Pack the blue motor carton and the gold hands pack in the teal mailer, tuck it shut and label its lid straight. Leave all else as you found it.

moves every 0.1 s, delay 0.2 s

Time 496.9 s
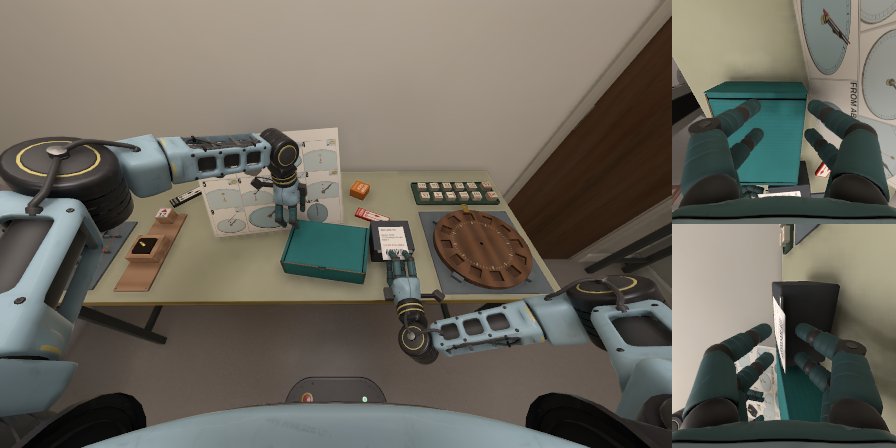C552 R542641327500517598500598483022t519481631i519519631m481519631r481481631e603585273 L470626355500600500516500599048t519532631i519468631m481468631r481532631e421548301 E500552

Rt500505500i500495500m500495500r500505500
Rt500505500i500495500m500495500r500505500
Rt500505500i500495500m500495500r500505500
Rt500505500i500495500m500495500r500505500
Rt500505500i500495500m500495500r500505500
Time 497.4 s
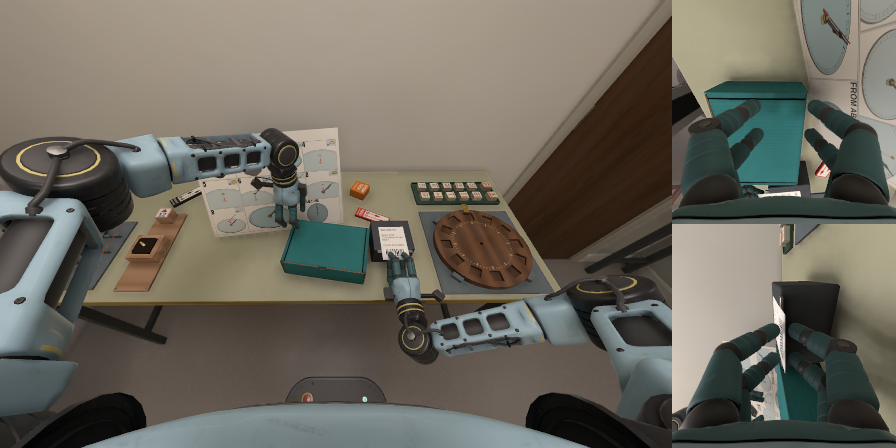C552 R542641327500517598500598483006t519489631i519512631m481511631r481488631e603585273 L470626355500600500516500599048t519532631i519468631m481468631r481532631e421548301 E500552

Rt500502500i500497500m500497500r500503500
R500497499t500502498i500497498m500497498r500503498
R499490499t500502498
R499481498
R497470497499500500500i500498499r500502499
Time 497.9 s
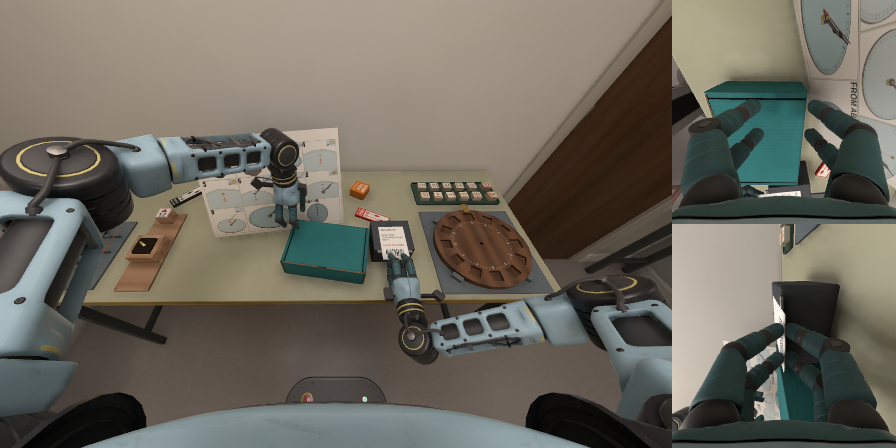C552 R542641327500517598500598483000t519493631i519507631m481507632r481493631e603585273 L470626355500600500516500599048t519532631i519468631m481468631r481532631e421548301 E500552

R490462496497501500500t500501500
R478458497493502500500
R464458500489504501500e485494521
R451462503485505501500
R442467505483506501500
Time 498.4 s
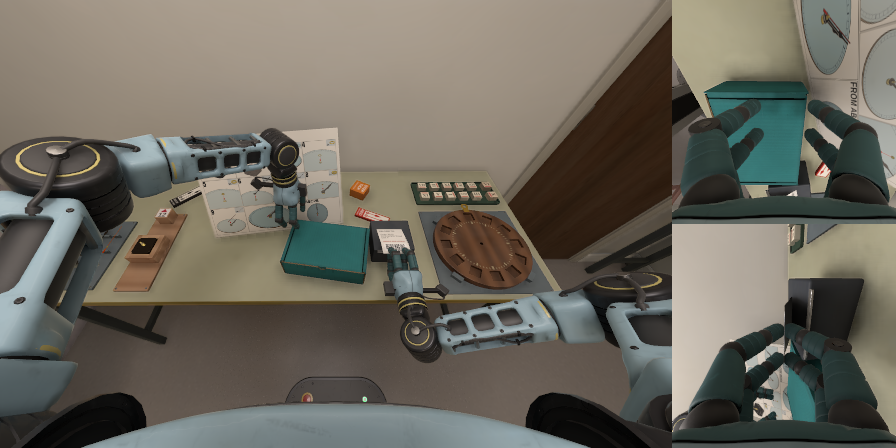C552 R540630327501521598500598479000t519493631i519507630m481507630r481493631e606581274 L469626355500600500516500599048t519532631i519468631m481468631r481532631e420548301 E500552

R437474507483506501500
R434481509483506501500
R433488511485505501500
R434493512486505501500
R439497513488504501500
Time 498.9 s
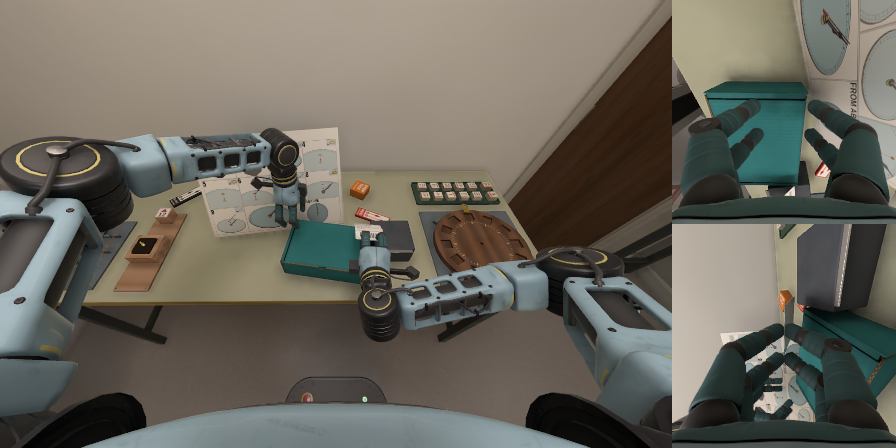C552 R519619330508541591496591460000t519493631i519507631m481507630r481493631e590584286 L470626355500600500516500599048t519532631i519468631m481468631r481532631e421548301 E500552

R448499511490503501500
R461499508492502501500
R474500505495501501500
R485500503497501501500
R492500502
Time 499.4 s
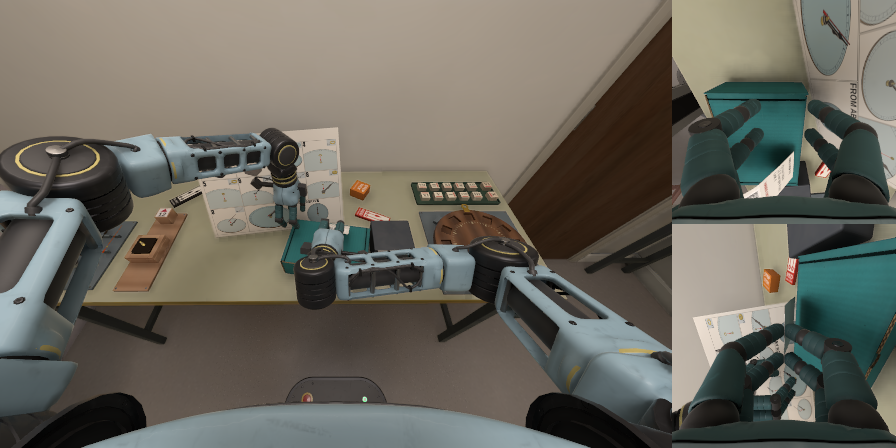C552 R497618335513555583492584446000t519493631i519507631m481507630r481493631e566587292 L470626355500600500516500599048t519532631i519468631m481468631r481532631e421548300 E500552

hold
hold
hold
hold
hold
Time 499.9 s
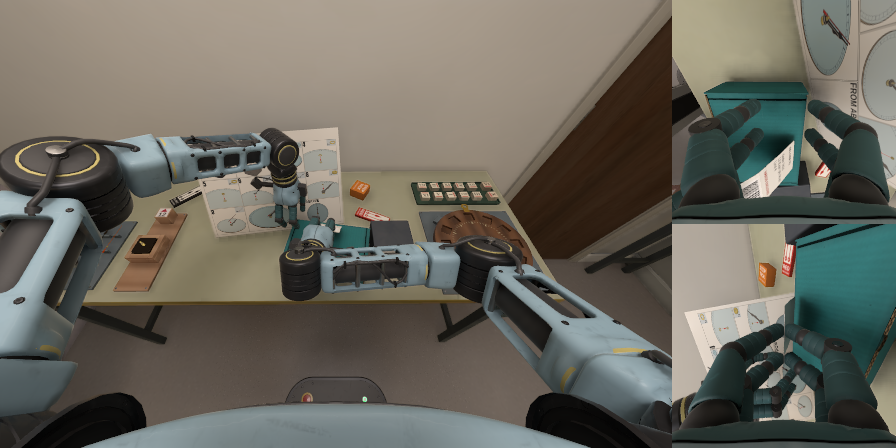C552 R493618336514557581491582444000t519493631i519507631m481507630r481493631e562587292 L470626355500600500516500599048t519532631i519468631m481468631r481532631e421548301 E500552

hold
R502500499
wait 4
R500506497 Lt500491500i500509500m500509500r500490500
R499513495 L501500499t500488500i500512500m500512500r500488500
R497520490 L507501498t500488500i500512500m500512500r500488500
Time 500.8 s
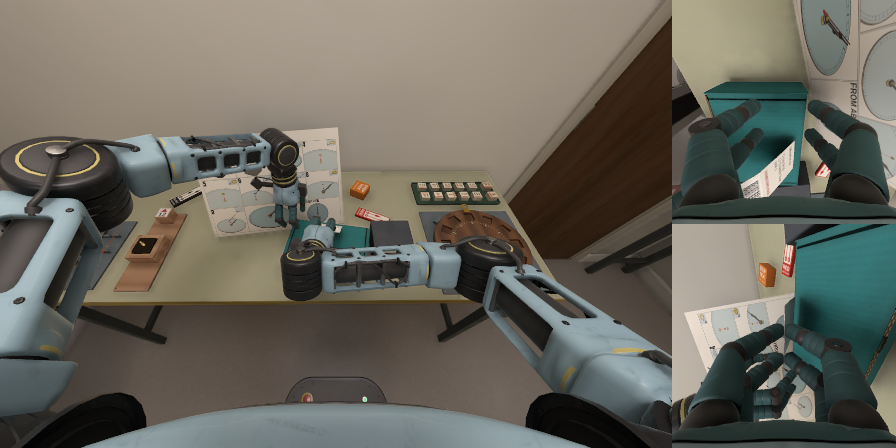C552 R493618336513557581491582444000t519493631i519507631m481507630r481493631e562587292 L470626355500600500516500599048t519532631i519468631m481468631r481532631e421548301 E500552

R497524486 L514502496t500488500i500512500m500512500r500488500
R497527483 L526503493t500494500i500507500m500507500r500493500
R498528483 L538505491t500496499i500508498m500508498r500492498
R499526485 L549507489t500496500i500504500m500504500r500495500e534507507
R499522488 L555510488t500497499i500505498m500505498r500495498e541507507
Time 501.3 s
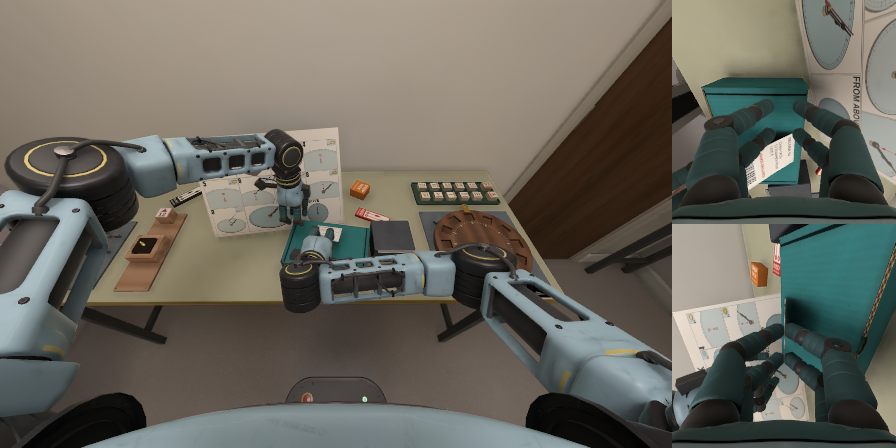C552 R492625332514557581491582444000t519493631i519507631m481507630r481493631e561590290 L473627355500600500516500599016t519516631i519483631m481483631r481517631e423548301 E500552

R500515492 L551515488t500492497i500512495m500512495r500488495
L542520490t500499500i500502500m500502500r500498500
L527523493t500495498i500508497m500508497r500491497
L514522496t500502501i500498501m500498501r500502501
R500500499 L505518497t500495498i500507497m500508497r500492497
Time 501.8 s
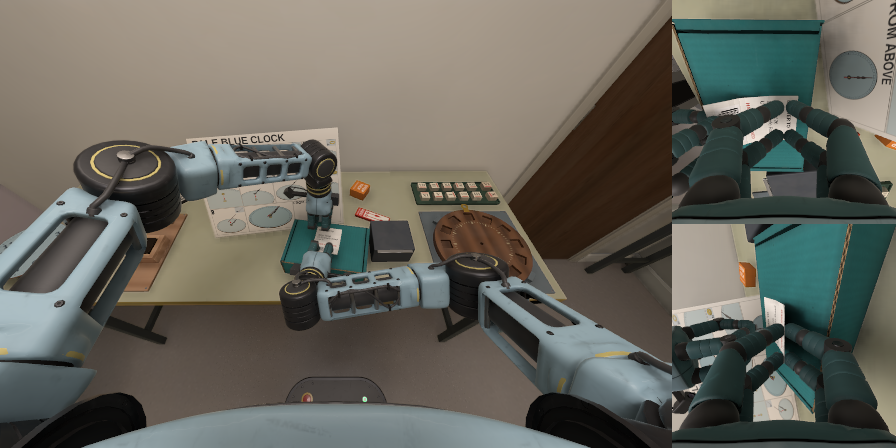C552 R491633329513557581491582444000t519493631i519507631m481507630r481493631e559593288 L491632351500600500516500599000t519509629i519493628m481493628r481507628e436552303 E500552

L501514498t500501501i500499501m500499501r500500501
L500509499t500496499i500506498m500507498r500492497
Li500506498m500508497r500492497
Lt500496499
Lt500497499m500507497r500493497
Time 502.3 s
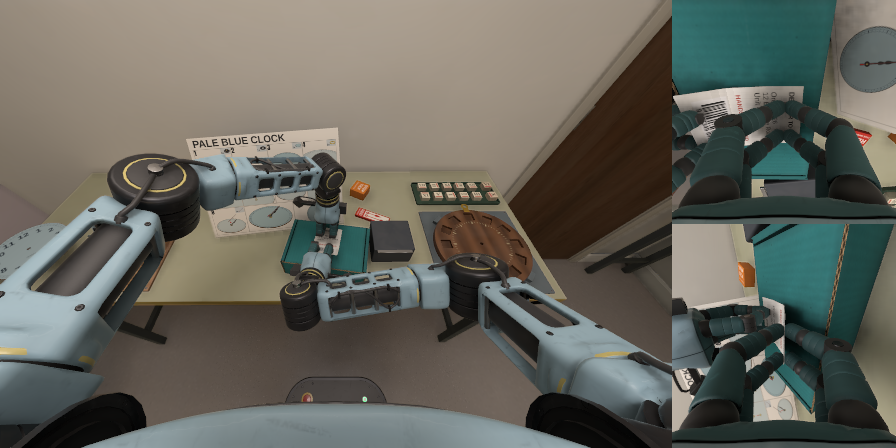C552 R492634329513557581491582444000t519493631i519507631m481507630r481493631e560594288 L495638350500600500516500599000t519508629i519494628m481493629r481506629e440556304 E500552

Lm500506498r500494498
Lt500498500i500504499m500505498r500495498
Rm500499500r500501500 Lt500499500i500503499m500504499r500496499
Ri500499500 Lr500497499
Rt500499500i500501500m500501500r500499500 Li500502499m500503499r500498499
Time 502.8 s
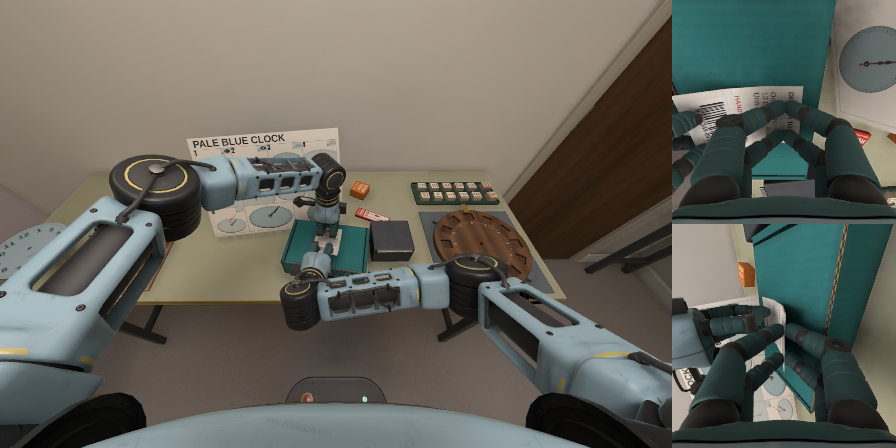C552 R492634329514557581491582444000t519493631i519507631m481507630r481493631e560594288 L495638351500600500516500599000t519507629i519495628m481493629r481505629e441556304 E500552

Rt500496500i500503500m500503500r500497500 Lt500500501i500501500
Rt500494500i500506500m500505500r500494500 Lm500502500r500499500
Rt500493500i500508500m500506500r500494500 Lt500501501
Ri500508500r500495500 Li500501500r500499500
Ri500506500m500503500 L500505498i500500501m500501500r500500501
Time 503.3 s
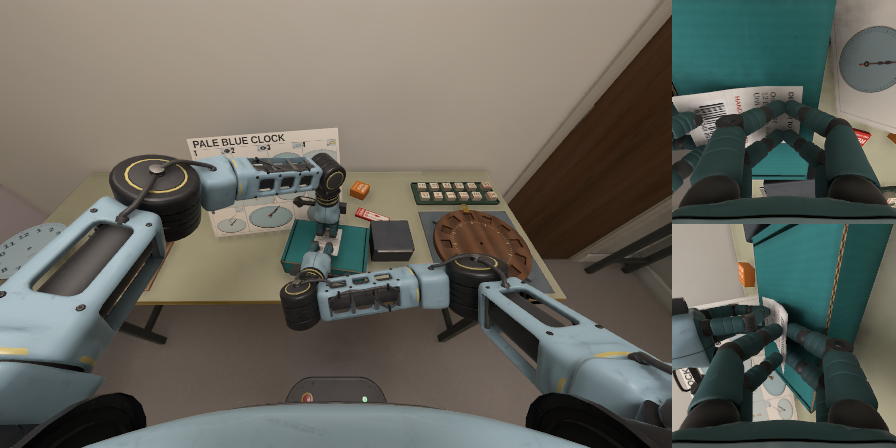C552 R491634329513557581491582444004t519490631i519510631m481510631r481490631e560594289 L495638351500600500516500599000t519507629i519494629m481493629r481506629e441556304 E500552

Ri500504500 Lt500502501i500499501m500500501r500501501
Li500498501m500499501r500502501
R500499498 Lt500503501i500497501m500498501
R500499495 Lr500503501
R499499492i500499500 Li500497501m500497501
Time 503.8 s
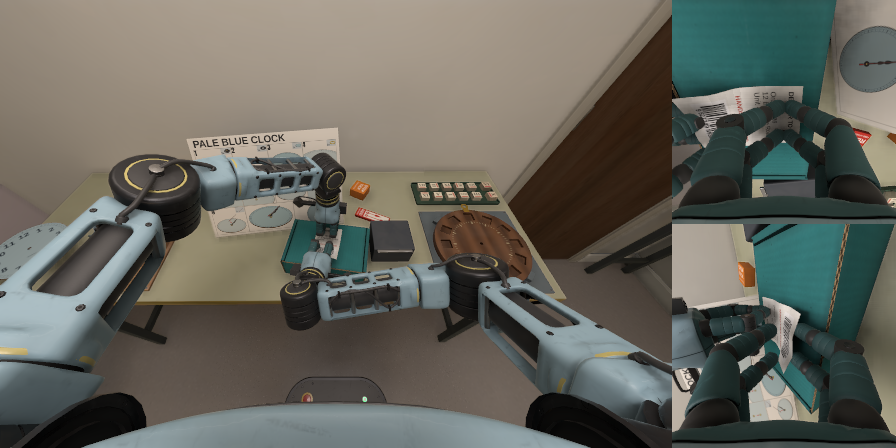C552 R492634329513557581491582444017t519485631i519518631m481515631r481485631e560593288 L495638351500600500516500599000t519507629i519494629m481494629r481506629e441556304 E500552

R499500489 Lm500498501r500502501
R498499486 Lt500501501i500500501m500500501r500500501
R498499485i500498499 Lt500500501i500502500m500502500r500498500
R498499487 Lm500503499
R499500485i500498500 Lm500501500
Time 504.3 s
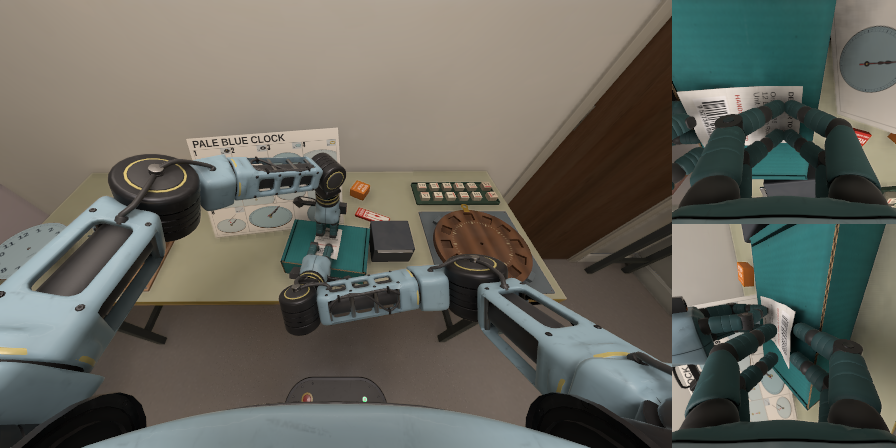C552 R491634326513557581491582444016t519485631i519517631m481515631r481485631e559594288 L495638350500600500516500599000t519508629i519494629m481493629r481507629e440556304 E500552

R501498480 L500504499t500501501i500499500m500500501r500499500
R513492474 L500498498m500499501r500501501
R527484471 L500492496t500502501i500498501m500498501r500502501
R543477471 L498487487i500498501
R552472473e550513479 L496484476e481482500
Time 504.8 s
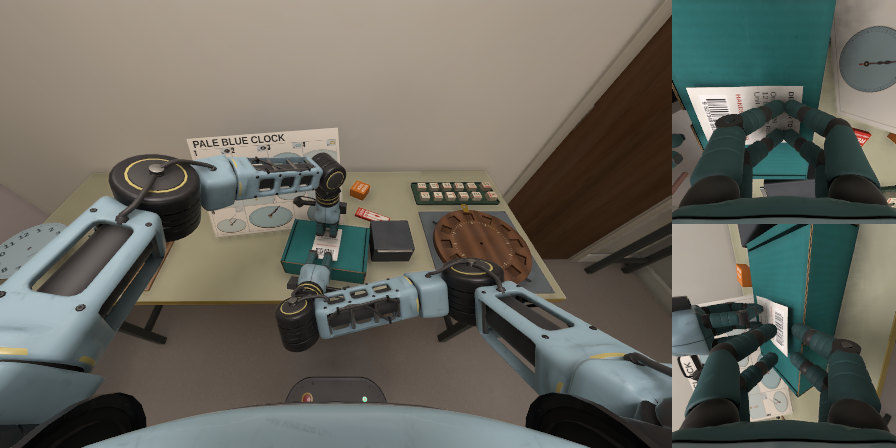C552 R491633320513557581491582444014t519485631i519515631m481515631r481485631e559595287 L495638351500600500516500599000t519508630i519493629m481493630r481507630e441556304 E500552

R556470475e555526460 L495492470t500502501i500497501m500497501r500503501
R555471478e553529450 L495502471
R547476483e543521456 L497512479
R535482488e531513467 L498515489
R521490493e518507479 L499513495
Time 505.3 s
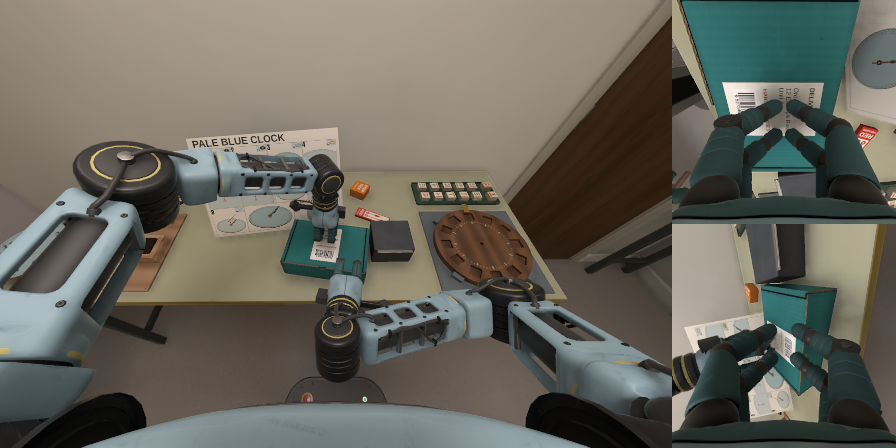C552 R509623309512558580491581443014t519485631i519515631m481515631r481485631e577601278 L494635343500600501516499599004t519510631i519490631m481490631r481510631e434551303 E500552

R511495496 L499507498
L499499498
L499492496
L497487487
L496484477
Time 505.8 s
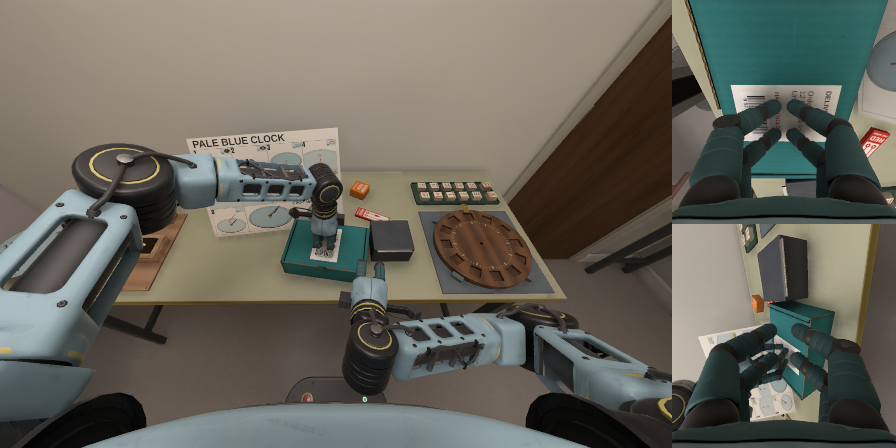C552 R518619306513557581491582443014t519485631i519515631m481515631r481485631e584604269 L493638341500600501516499599005t519511631i519490631m481489631r481511631e433552304 E500552

L495493472
L495503473
L497513481
L498516490
L500513495
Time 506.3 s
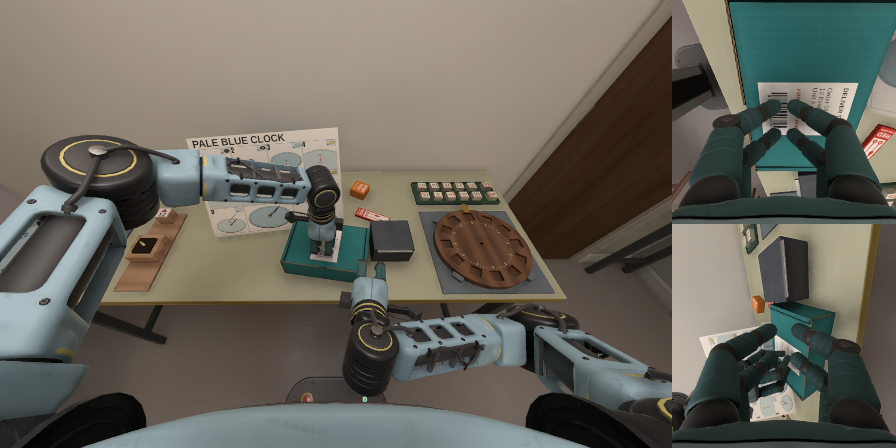C552 R518619306513557581491582444014t519485631i519515631m481515631r481485631e585604269 L492635333500600501516499599005t519511631i519490631m481489631r481511631e429549303 E500552

L500506498e502502501
L500497498e502495500
L500490498
L500484499
L499482499
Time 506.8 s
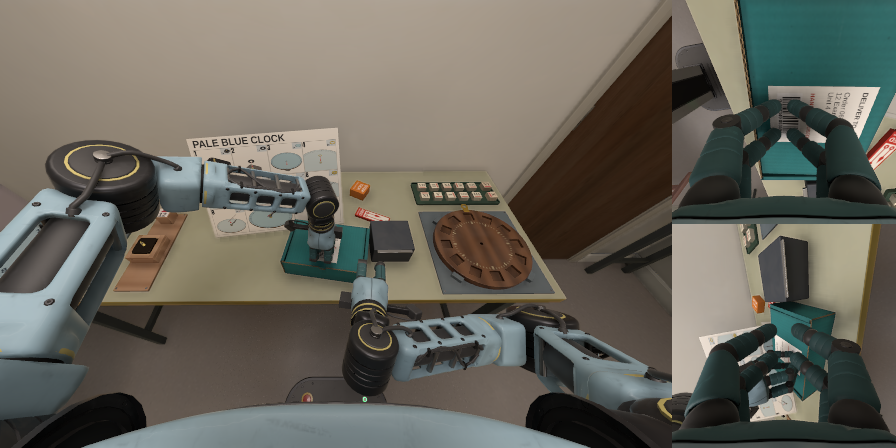C552 R518619306513557581491582444014t519485631i519515631m481515631r481485631e585604269 L492638331500600500516500599005t519511631i519490631m481489631r481511631e429550303 E500552

L499486499
hold
hold
hold
hold
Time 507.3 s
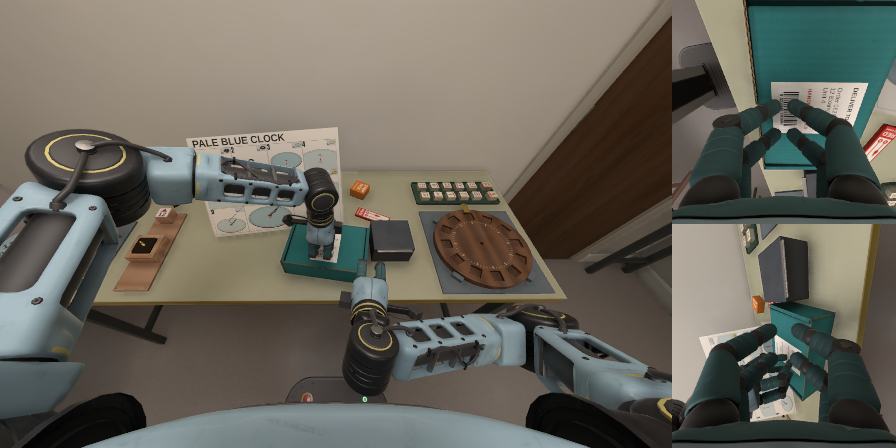C552 R518619306513557581491582444014t519485631i519515631m481515631r481485631e585604269 L491633331500600500516500599005t519511631i519490631m481489631r481511631e427547302 E500552

hold
hold
R499499499
hold
R499500499
R499500499
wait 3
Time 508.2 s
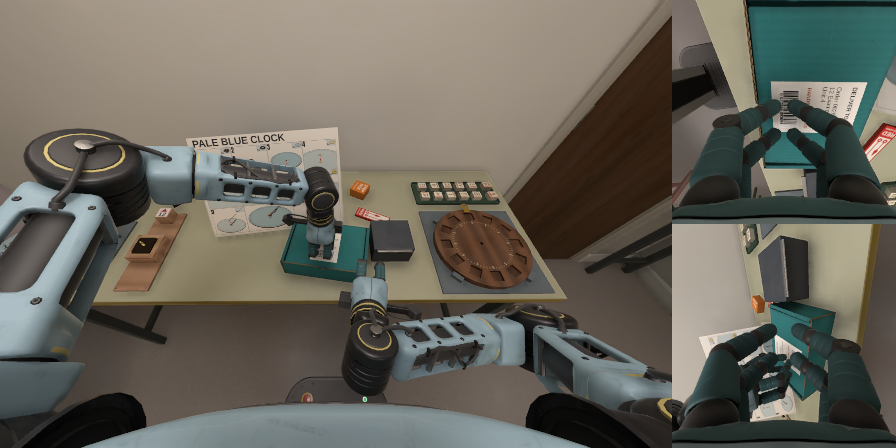C552 R518619306513557581491582444014t519485631i519515631m481515631r481485631e584604269 L491633331500600500516500599005t519511631i519490631m481489631r481511631e427547302 E500552

Rt500488500i500512500m500513500r500487500 L498491499t500512500i500488500m500488500r500512500
Rt500477500i500523500m500523500r500477500 L494482499t500524500i500476500m500476500r500524500
L479474497t500525500i500474500m500475500r500525500
L463470496
L447468494e452480481
Rm500503500r500497500 L438468494i500496500e447480475
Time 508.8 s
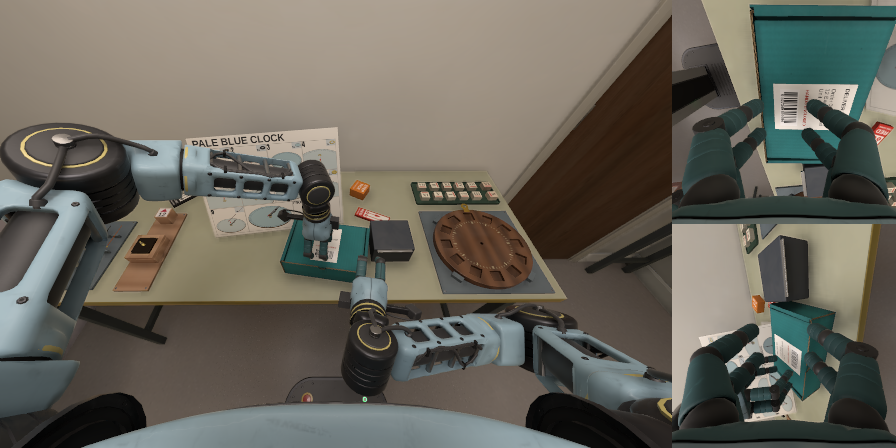C552 R518619306513557581491582444053t519465631i519534631m481534631r481466631e584604269 L488627331500600500516500599050t519534632i519468631m481468632r481532632e425544302 E500552

L436469493
L440472493m500499500
L452478494
L466484496
L479490497
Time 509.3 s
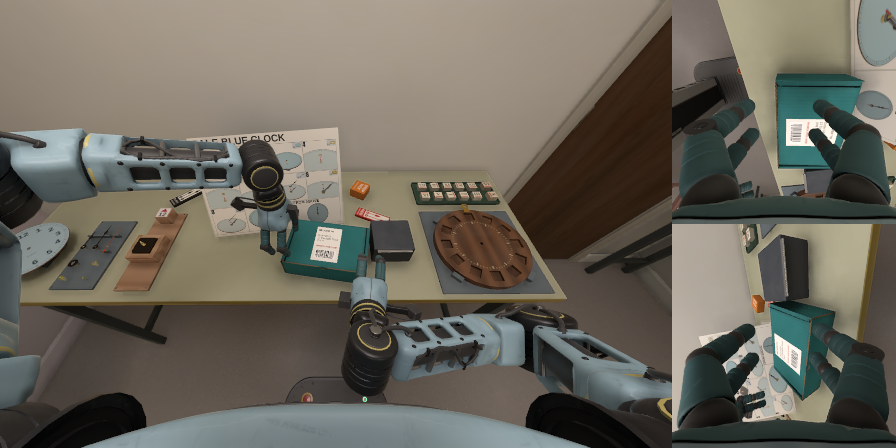C552 R518619306513557581491582444059t519462631i519538631m481538631r481462631e585604269 L466616329501600501516499599060t519538631i519462631m481463631r481537631e405538292 E500552

L488494498
hold
hold
hold
L500499499
